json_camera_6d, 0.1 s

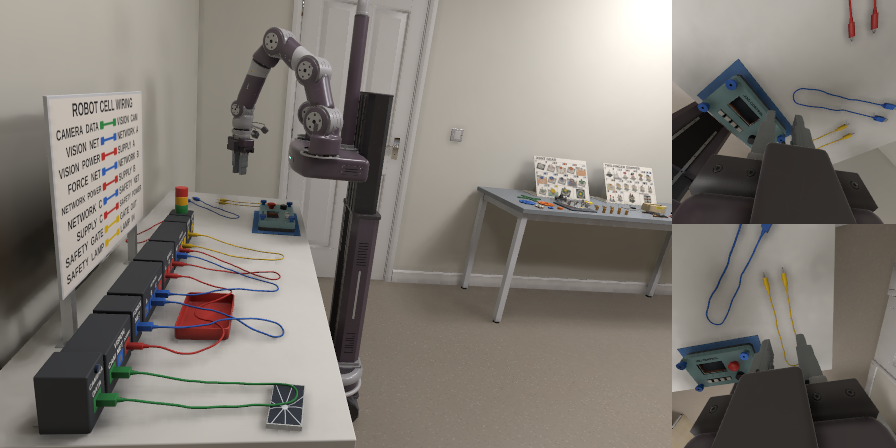R -405 -286 1843, -13 95 29, -15 -31 94, 34. L -363 -201 1598, -11 95 29, -80 -26 54, 26. Base. Camera 1322, 12 -95 -29
{"right": {"position": [-0.405, -0.286, 1.843], "rotation": [-0.981, -0.077, -0.178, -0.146, -0.312, 0.939], "gripper": 0.034}, "left": {"position": [-0.363, -0.201, 1.598], "rotation": [-0.593, 0.174, -0.786, -0.798, -0.259, 0.545], "gripper": 0.026}, "base": [0.000, 0.000, 0.000]}

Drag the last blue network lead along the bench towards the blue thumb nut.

{"right": {"position": [-0.404, -0.287, 1.848], "rotation": [-0.981, -0.080, -0.177, -0.145, -0.307, 0.941], "gripper": 0.034}, "left": {"position": [-0.361, -0.204, 1.603], "rotation": [-0.594, 0.168, -0.787, -0.797, -0.258, 0.546], "gripper": 0.026}, "base": [0.000, 0.000, 0.000]}
